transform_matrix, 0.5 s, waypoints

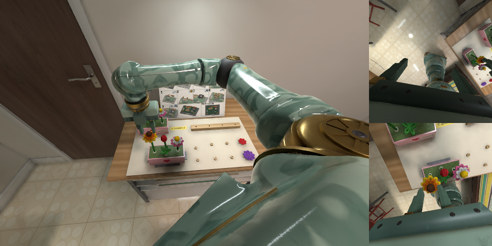R 451 -157 229, 0 -1 -100, -59 -81 1, 34. L 455 190 445, 0 0 -100, 0 -100 0, 110. Base. Camera 116 -53 607, 52 -45 -73, -65 -76 0
right matrix: 0.807 -0.591 -0.001 0.451 -0.591 -0.807 -0.014 -0.157 0.007 0.012 -1.000 0.229; gripper: 0.034
left matrix: 1.000 0.000 -0.001 0.455 0.000 -1.000 0.000 0.190 -0.001 0.000 -1.000 0.445; gripper: 0.110
base: 0.000 0.000 0.000

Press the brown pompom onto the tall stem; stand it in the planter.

right matrix: 0.807 -0.591 -0.008 0.423 -0.591 -0.807 -0.009 -0.143 -0.002 0.012 -1.000 0.307
left matrix: 1.000 0.000 0.000 0.455 0.000 -1.000 0.000 0.190 0.000 0.000 -1.000 0.445
